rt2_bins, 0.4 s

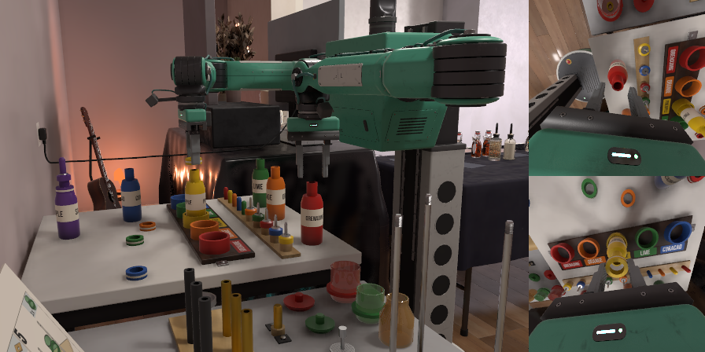R 600 31 183, 0 0 -100, 0 -100 0, 39. L 372 228 166, -1 0 -100, 94 -35 -1, 44. Base. Camera 825 1175 368, -33 -92 -20, -94 34 -1

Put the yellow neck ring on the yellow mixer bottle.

0 128 128 114 128 128 128 188 130 129 105 127 126 128 154 128 128 128
